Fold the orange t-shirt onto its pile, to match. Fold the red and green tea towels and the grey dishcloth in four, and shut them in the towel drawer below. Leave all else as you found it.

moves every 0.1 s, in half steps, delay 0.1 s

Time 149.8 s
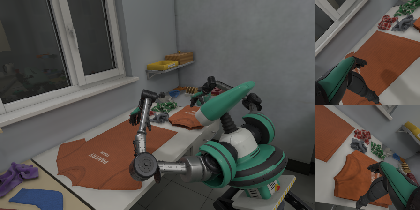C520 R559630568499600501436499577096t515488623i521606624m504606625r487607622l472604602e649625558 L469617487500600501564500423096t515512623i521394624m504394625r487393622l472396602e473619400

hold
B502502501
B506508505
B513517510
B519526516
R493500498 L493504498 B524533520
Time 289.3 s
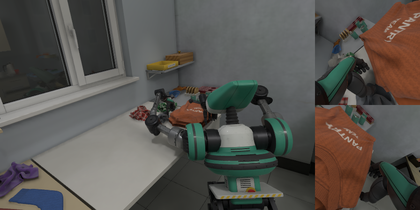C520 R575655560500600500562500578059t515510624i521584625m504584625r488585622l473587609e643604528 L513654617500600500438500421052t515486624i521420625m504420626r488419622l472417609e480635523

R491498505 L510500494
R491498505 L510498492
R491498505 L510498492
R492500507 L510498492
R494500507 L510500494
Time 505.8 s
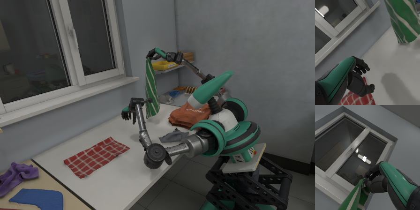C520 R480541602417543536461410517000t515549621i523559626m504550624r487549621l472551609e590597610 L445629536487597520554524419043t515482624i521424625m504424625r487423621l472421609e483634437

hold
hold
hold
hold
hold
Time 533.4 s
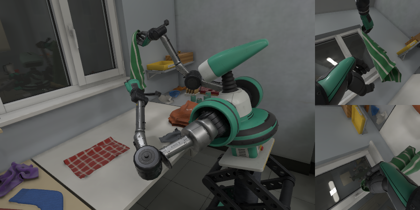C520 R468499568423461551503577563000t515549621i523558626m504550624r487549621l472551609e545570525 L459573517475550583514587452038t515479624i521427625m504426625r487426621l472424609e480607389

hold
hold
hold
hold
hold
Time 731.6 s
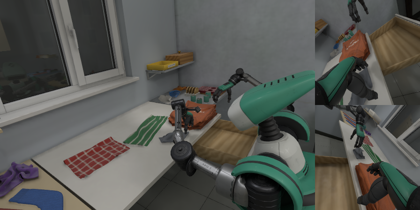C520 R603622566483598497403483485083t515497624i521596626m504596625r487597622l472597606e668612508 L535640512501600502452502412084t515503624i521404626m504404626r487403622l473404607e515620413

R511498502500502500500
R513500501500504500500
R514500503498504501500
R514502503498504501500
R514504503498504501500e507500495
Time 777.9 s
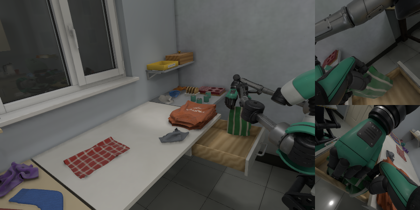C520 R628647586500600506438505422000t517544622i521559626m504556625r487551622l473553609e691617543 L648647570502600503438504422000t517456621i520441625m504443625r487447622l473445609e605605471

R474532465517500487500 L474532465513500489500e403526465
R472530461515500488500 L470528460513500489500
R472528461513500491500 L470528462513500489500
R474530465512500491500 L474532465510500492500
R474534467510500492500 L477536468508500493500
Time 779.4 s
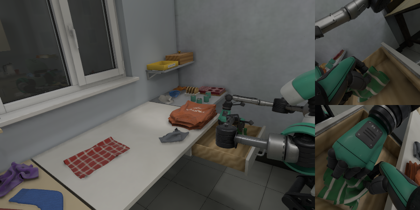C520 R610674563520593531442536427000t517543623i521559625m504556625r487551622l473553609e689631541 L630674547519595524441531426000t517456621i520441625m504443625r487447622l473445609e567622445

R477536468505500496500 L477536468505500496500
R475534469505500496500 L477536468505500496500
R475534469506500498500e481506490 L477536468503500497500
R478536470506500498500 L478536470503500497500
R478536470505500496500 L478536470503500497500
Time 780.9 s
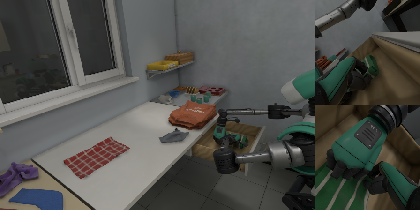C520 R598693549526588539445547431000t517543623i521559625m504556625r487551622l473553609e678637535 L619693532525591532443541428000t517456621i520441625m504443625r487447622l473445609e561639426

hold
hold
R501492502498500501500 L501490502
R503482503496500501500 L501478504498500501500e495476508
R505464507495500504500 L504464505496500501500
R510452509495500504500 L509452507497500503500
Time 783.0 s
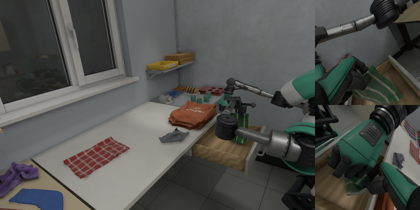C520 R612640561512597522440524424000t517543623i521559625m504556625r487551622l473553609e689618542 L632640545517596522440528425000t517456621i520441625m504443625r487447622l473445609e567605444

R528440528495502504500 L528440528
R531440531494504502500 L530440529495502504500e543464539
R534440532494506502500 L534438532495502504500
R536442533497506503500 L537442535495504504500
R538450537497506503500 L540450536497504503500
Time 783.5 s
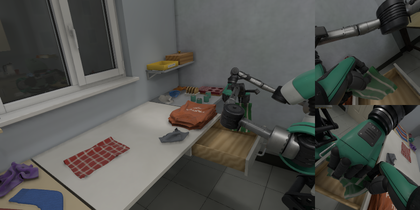C520 R620625569509598517436519425000t517543623i521559625m504556625r487551622l473553609e690610542 L640625553515597517438522425000t517456621i520441625m504443625r487447622l473445609e579598454

R538462539499506503500 L540460538499502503500
R540474538498504501500 L541472540
R543484539500502500500 L542484542
R543490544 L542490542501500502500
R546494547 L545494545e574496536
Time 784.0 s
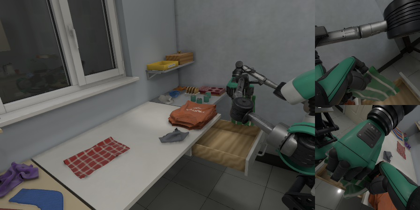C520 R630619580508599515434517427000t517543623i521559625m504556625r487551622l473553609e692605542 L650619564514598516437521425000t517456621i520441625m504443625r487447622l473445609e594596465

R546496547 L546494547e585496536
R543496545e497468493 L544496547e591506531
R537496539e491462488 L538496539e587504526
R531496531e483466489 L526498522e558494512
R521498520e485476489 Le522486500
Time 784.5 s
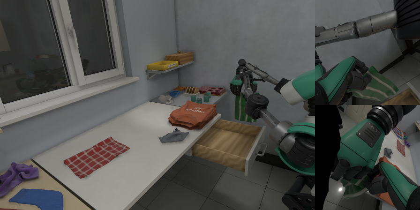C520 R641618591509599515434517427000t517543623i521559625m504556625r487551622l473553609e691598540 L661618574513598515436520426000t517456621i520441625m504443625r487447622l473445609e616596472

R510498509
hold
R501500502
hold
hold
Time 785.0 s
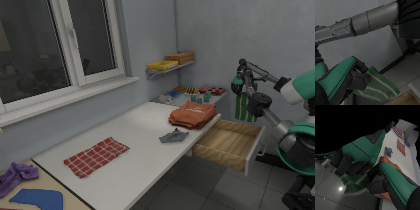C520 R642618593509598515434517427000t517543623i521559625m504556625r487551622l473553609e689596539 L661618574513598516437521425000t517456621i520441625m504443625r487447622l473445609e616595471

R499498498
hold
L500500500
hold
hold
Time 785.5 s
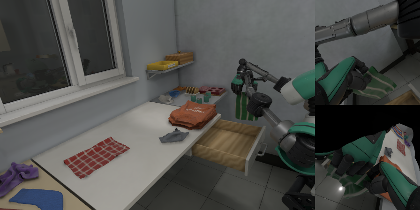C520 R642618592509598515434517427000t517543623i521559625m504556625r487551622l473553609e689596539 L661619574513598516437521425000t517456621i520441625m504443625r487447622l473445609e616595471

hold
hold
hold
hold
hold
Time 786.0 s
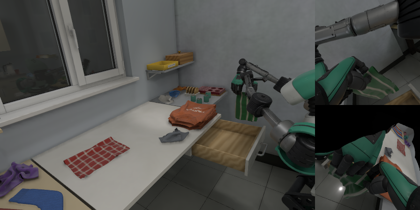C520 R642618592509598515434517427000t517543623i521559625m504556625r487551622l473553609e689596539 L661619574513598516437521425000t517456621i520441625m504443625r487447622l473445609e616595471

hold
hold
hold
hold
hold
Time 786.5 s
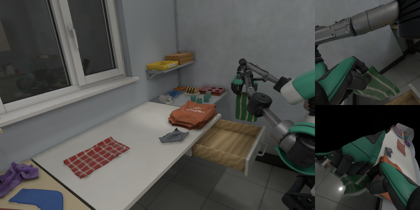C520 R642618592509598515434517427000t517543623i521559625m504556625r487551622l473553609e689596539 L661619574513598516437521425000t517456621i520441625m504443625r487447622l473445609e616595471

hold
hold
hold
hold
hold
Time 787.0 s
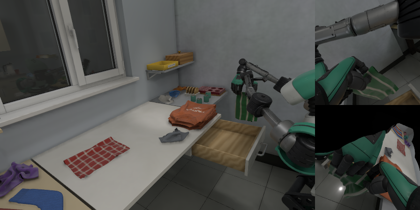C520 R642618592509598515434517427000t517543623i521559625m504556625r487551622l473553609e689596539 L661619574513598516437521425000t517456621i520441625m504443625r487447622l473445609e616595471

hold
hold
hold
hold
hold
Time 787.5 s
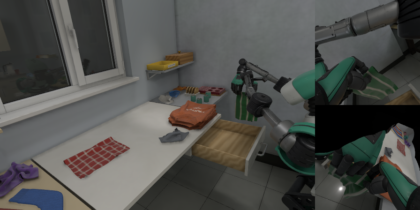C520 R642618592509598515434517427000t517543623i521559625m504556625r487551622l473553609e689596539 L661619574513598516437521425000t517456621i520441625m504443625r487447622l473445609e616595471

hold
hold
hold
hold
hold
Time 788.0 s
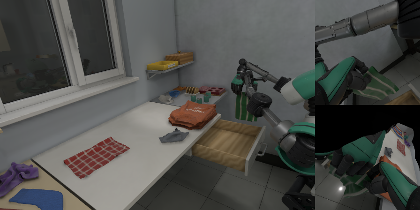C520 R642618592509598515434517427000t517543623i521559625m504556625r487551622l473553609e689596539 L661619574513598516437521425000t517456621i520441625m504443625r487447622l473445609e616595471

hold
hold
hold
hold
hold
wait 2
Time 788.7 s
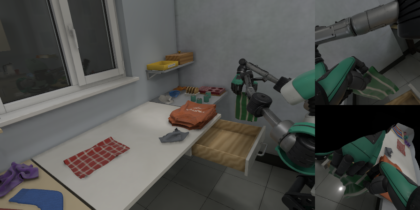C520 R642618592509598515434517427000t517543623i521559625m504556625r487551622l473553609e689596539 L661619574513598516437521425000t517456621i520441625m504443625r487447622l472445609e616595471

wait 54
Lt502481491
hold
hold
Ll500501500
hold
hold
hold
hold
hold
hold
hold
hold
hold
hold
hold
hold
hold
hold
hold
hold
hold
hold
hold
hold
hold
hold
hold
hold
hold
hold
hold
R502504499 L503504501501500497500
R502512499 L506512504503500497500
R502524499501500497500 L507522506503500497500
R501530502 L507530508505500496500
R501536502 L505538509505500496500
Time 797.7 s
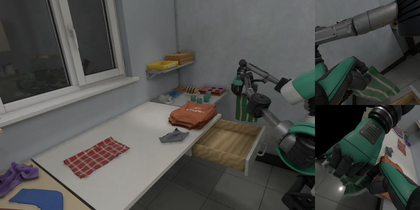C520 R642622592510598516434519427000t517543623i521559625m504556625r487551622l473553609e693600541 L662622575515597517437523426000t517456621i520441625m504443625r487447622l472446609e614597472

R500542500 L504542505503500497500
R501546497 L503546501e482516498
R500548496 L501548497e480514499
R498546494 L498548494e478512498
R495546493 L495546493
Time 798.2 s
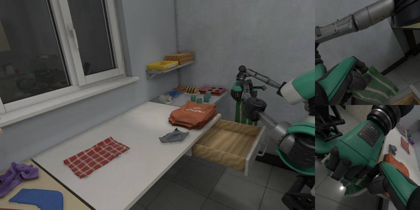C520 R642633592510598516434519427000t517543623i521559625m504556625r487551622l473553609e700609545 L662633576517597519438526426000t517456621i520441625m504443625r487447622l472446609e609602472

R495540491 L493542492
R491536488502500499500 L489536489e471522496
R483528483 L483528483502500499500
R473524474501500497500 L474524476
R464522469503500497500 L465522471
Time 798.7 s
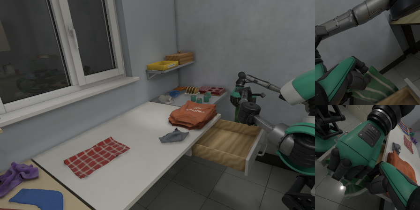C520 R639643589511598517434520428000t517543623i521559625m504556625r487551622l473553609e703615546 L659643573517596520438527426000t517456621i520441625m504443625r487447622l472446609e600606470

R464522467 L464522467501500497500e441520475
R464520469504500499500 L466522466
R467520470502498499500 L467520470501500497500
R467520470502494499500 L467520470502498499500
R468518472501492497500 L467518470502498499500
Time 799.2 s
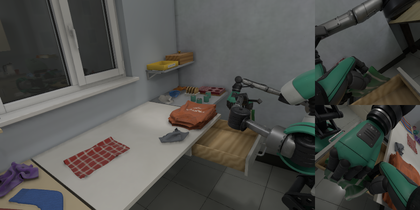C520 R630649582513597520435523427000t517543623i521559625m504556625r487551622l473553609e701618545 L650649566519596522439529427000t517456621i520441625m504443625r487447622l472446609e586609463

R468518472501492497500 L467518470501496497500
R470520471502494499500e487502499 L470520471501496497500
R473524474504496499500 L471524475501498497500
R474524476504498499500 L474526478
R474530478505500496500 L474532478502500499500
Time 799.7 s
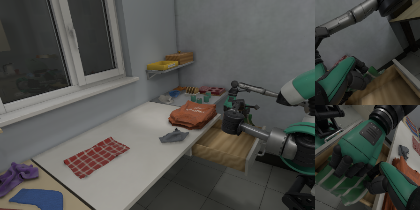C520 R622654575513596523440526425000t517543623i521559625m504556625r487551622l473553609e698619544 L642654559520595524441531425000t517456621i520441625m504442625r487447622l472446609e577611456

R475536480507500495500 L475536480504500499500e474512478
R478538481507500495500 L478540481
R480540482507500495500 L481540484501500497500
R482538486505500496500 L483540485501500497500
R486542486505500496500 L486542486
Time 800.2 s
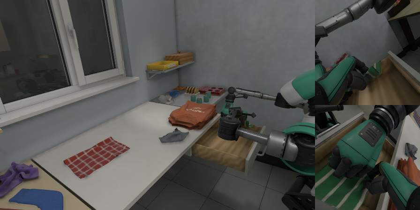C520 R616664570518594528441533426000t517543623i521559625m504556625r487551622l473553609e694623544 L637664554521594526442534426000t517456621i520441625m504442625r487447622l472446609e571616451

R489544489 L489544489502500499500
R492544490504498499500 L493546492504500499500
R493546494e497512497 L495546493
R493544494502500499500 L495546491503500497500
R495546491504500499500 L493546492
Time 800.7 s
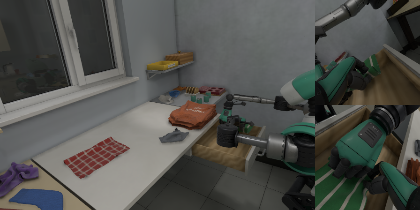C520 R614676568520593531442536427000t517543623i521559625m504556625r487551622l473553609e693627543 L634676552522593528442536427000t517456621i520441625m504442625r487447622l472446609e570624448

R494548490503500497500 L492546490503500497500e496532489
R489546489503500497500 L491546488506500498500
R489544487505500496500 L488546485506500498500
R486536482 L486538482503500497500
R485526478 L482526477
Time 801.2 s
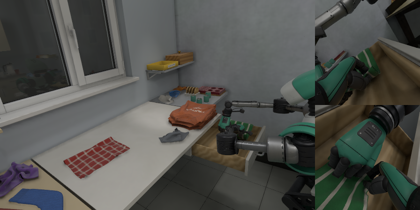C520 R611688565522592534443540428000t517543623i521559625m504556625r487551622l473553609e690632541 L632688549525592532443540428000t517456621i520441625m504442625r487447622l472446609e568634444

R478518470 L480516469
R471510464 L473512463
R470506462 L470508462
R470504462 L470504462
R470502462e477496492 L472502461e480500460
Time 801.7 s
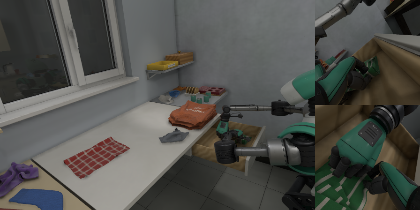C520 R605691557522591534443540428000t517543623i521559625m504556625r487551622l473553609e685634539 L625691541525591532444541428000t517456621i520441625m504442625r487447622l472446609e563637435

R470502462 L473502463e483500462
R474500467 L474502467e486502463
R478500472 L478502470e488504468
R483500479 L483500479e491502476
R488500485 L488500485e494502483
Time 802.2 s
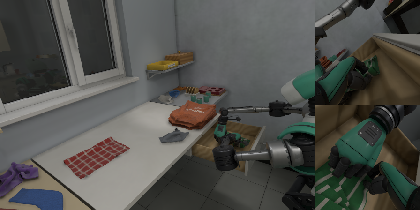C520 R599692549522591534443540428000t517543623i521559625m504556625r487551622l473553609e680634537 L619692532525591532444541428000t517456621i520441625m504442625r487447622l472446609e560637426

R493500492 L495500491e496502491
L499500496e499502496
R500498500
hold
hold
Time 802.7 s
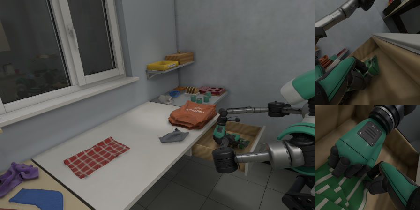C520 R597692547522591534443540428000t517543623i521559625m504556625r487551622l473553609e680634537 L617692531525591532444541428000t517456621i520441625m504442625r487447622l472446609e559637424

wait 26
R500492500 L500490500
R501482502 L501480502498500501500
R503468503499500503500 L504468505
R505458507 L507460506499500503500
R508450510496500501500 L507450508497500503500e497456514
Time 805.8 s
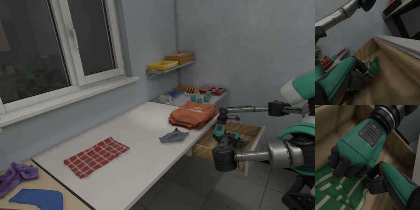C520 R598687548521592533443539428000t517543623i521559625m504556625r487551622l473553609e681632538 L618687532525592531443540428000t517456621i520441625m504442625r487447622l472446609e559633426

R508444510496500501500 L508444510495500504500e498450518
R509442512495500504500 L511442513e501452519
R511446513495500504500 L511444513495500504500
R513446517495502504500 L512444515
R513446517495500504500 L515444516495500504500
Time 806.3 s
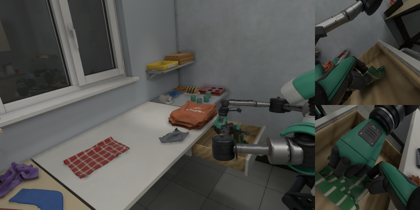C520 R600674551519594530442535426000t517543623i521559625m504556625r487551622l473553609e684627540 L620674534522594528442535427000t517456621i520441625m504442625r487447622l472446609e559621430

R515446518495500504500 L515446518
R516446520495500504500 L516446520495500504500
R519446521495500504500 L517448521495500504500
R520448524493500505500 L520446524495500504500e519460533
R523448526493500505500 L523448526495500504500
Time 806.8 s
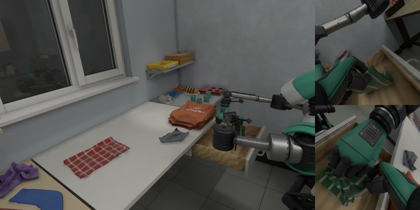C520 R604660555515596526441529425000t517543623i521559625m504556625r487551622l473553609e687622542 L624660539519595524441531425000t517456621i520441625m504442625r487447622l472446609e562613437

R523452527493500505500 L523448527495500504500
R526454529493500505500 L526452529495500504500
R527456530493500505500e513478506 L526456529495500504500
R527456530493500505500e512476504 L527456530495500504500
R527458532491502505500 L527458532495500504500
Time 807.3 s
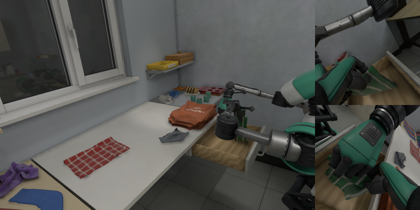C520 R610648563510598519440522423000t517543623i521559625m504556625r487551622l473553609e691617543 L630648546516597519440525424000t517456621i520441625m504442625r487447622l472446609e569606446

R528460534491500505500 L529458536496500506500
R531464535493500505500 L531462537494500507500
R531466537493500505500 L532464539494498507500
R535468540493500505500 L535468540494498507500e554480541
R537476539493500505500 L535476540494500507500e562480545
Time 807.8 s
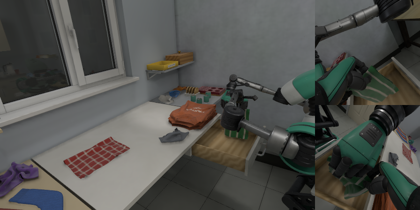C520 R618639572505599512438513422000t517543623i521559625m504556625r487551622l473553609e692613543 L638639556511598513439517423000t517456621i520441625m504442625r487447622l472446609e581600458

R537484539495502504500 L535484540493502505500
R534490538497504503500 L534488538495502504500
R530494533497504503500 L532492533496502506500
R523496526499504503500 L525496525
R517496517498504501500 L518496519499500503500
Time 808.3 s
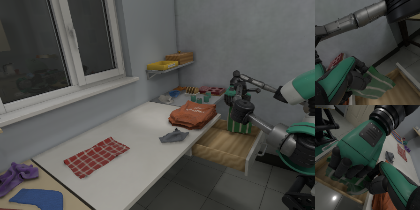C520 R626636581502600508437507423000t517543623i521559625m504556625r487551622l473553609e693612543 L646636565506600507437510423000t517456621i520441625m504442625r487447622l472446609e597600467

R508498510 L508498510
hold
R500500500502500499500
hold
R502498499
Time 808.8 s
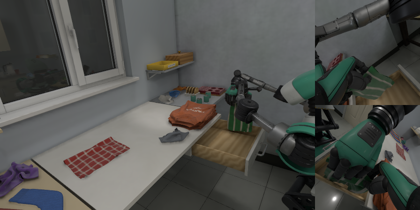C520 R628635583502600508435507424000t517543623i521559625m504556625r487551622l473553609e693611543 L648635567506600507437509423000t517456621i520441625m504442625r487447622l472446609e599600468

hold
hold
hold
hold
hold
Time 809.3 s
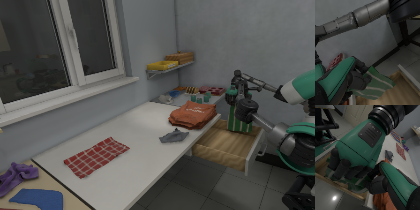C520 R628635583502600508435507424000t517543623i521559625m504556625r487551622l473553609e693611543 L648635567506600507437509423000t517456621i520441625m504442625r487447622l472446609e599600468

hold
hold
hold
hold
hold
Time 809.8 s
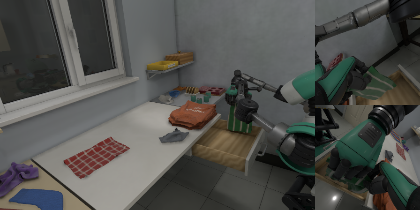C520 R628635583502600508435507424000t517543623i521559625m504556625r487551622l473553609e693611543 L648635567506600507437509423000t517456621i520441625m504442625r487447622l472446609e599600468

hold
hold
hold
hold
hold
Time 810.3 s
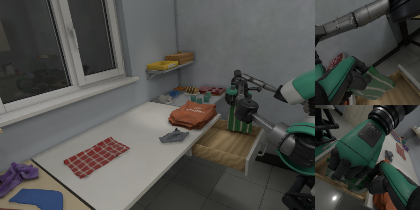C520 R628635583502600508435507424000t517543623i521559625m504556625r487551622l473553609e693611543 L648635567506600507437509423000t517456621i520441625m504442625r487447622l472446609e599600468

hold
hold
hold
hold
hold
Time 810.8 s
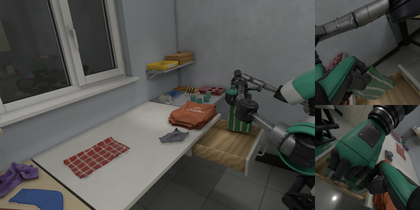C520 R628635583502600508435507424000t517543623i521559625m504556625r487551622l473553609e693611543 L648635567506600507437509423000t517456621i520441625m504442625r487447622l472446609e599600468

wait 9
R499506498 L499504498
R496512495 L499512496
R493520494 L493522494
R490524491 L489526489
R487530483500496500500 L485528484
R482530477502494499500e505512502 L483530479501498497500e461502483
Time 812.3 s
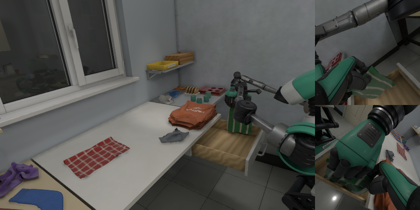C520 R626640582502600508435507424000t517543623i521559625m504556625r487551622l473553609e695615544 L646640565506600507437509423000t517456621i520441625m504442625r487447622l472446609e595602467

R479526474504494499500 L479526474503498497500
R476518471503498497500 L476520471503498497500
R474516467503500497500 L474516467503500497500
R473514468505500496500 L472514466505500496500
R473514468505500496500 L472512466505500496500
